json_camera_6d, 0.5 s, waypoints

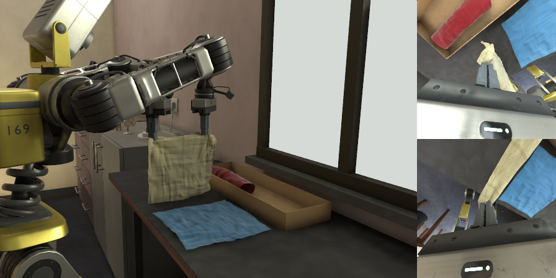R -178 -7 1096, 0 98 19, 95 7 -32, 2. L -13 -20 1176, -1 98 18, -33 17 -93, 2. Base. Camera 414, 1 -98 -18
{"right": {"position": [-0.178, -0.007, 1.096], "rotation": [0.326, -0.179, 0.928, 0.945, 0.065, -0.320], "gripper": 0.002}, "left": {"position": [-0.013, -0.020, 1.176], "rotation": [0.943, 0.069, -0.324, -0.332, 0.167, -0.928], "gripper": 0.002}, "base": [0.000, 0.000, 0.000]}

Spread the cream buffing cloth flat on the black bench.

{"right": {"position": [-0.153, -0.031, 1.031], "rotation": [0.296, -0.174, 0.939, 0.955, 0.063, -0.290], "gripper": 0.000}, "left": {"position": [0.010, -0.047, 1.117], "rotation": [0.957, 0.059, -0.285, -0.291, 0.175, -0.941], "gripper": 0.001}, "base": [0.000, 0.000, 0.000]}
